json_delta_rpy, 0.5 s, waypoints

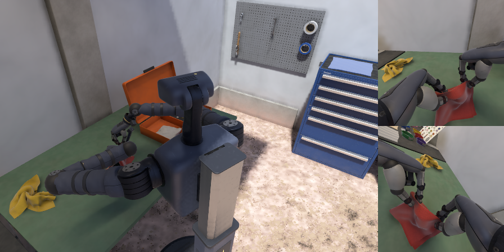R 589 95 908, -7 6 -100, 40 92 3, 1, tips 15 35 125, 24 49 125, 7 51 126, -10 43 56, -22 42 51. L 514 142 909, 45 -31 -83, -66 -75 -8, 2, tips 15 -34 125, 25 -50 126, 7 -52 126, -10 -42 56, -22 -42 51. Base. Camera -513 429 1803, 66 -48 -58, -59 -81 1

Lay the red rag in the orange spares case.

{"right": {"position": {"x": 0.2, "y": 0.0, "z": -0.4}, "grip": 0.00, "thumb": {"thumb_x": 1.0, "thumb_y": 13.7, "thumb_z": -4.0}, "index": {"index_x": -2.0, "index_y": -5.8, "index_z": -2.3}, "middle": {"middle_x": -0.9, "middle_y": -6.3, "middle_z": -3.0}, "ring": {"ring_x": -0.1, "ring_y": 0.3, "ring_z": -0.2}, "little": {"little_x": 0.7, "little_y": -0.9, "little_z": 0.9}}, "left": {"position": {"x": -0.3, "y": 0.2, "z": 0.1}, "grip": 0.31, "thumb": {"thumb_x": 0.0, "thumb_y": 9.2, "thumb_z": -0.8}, "index": {"index_x": -1.4, "index_y": -18.3, "index_z": -0.9}, "middle": {"middle_x": 0.0, "middle_y": -16.7, "middle_z": -0.9}, "ring": {"ring_x": 0.1, "ring_y": 1.8, "ring_z": 8.4}, "little": {"little_x": 1.2, "little_y": 3.0, "little_z": 8.6}}}
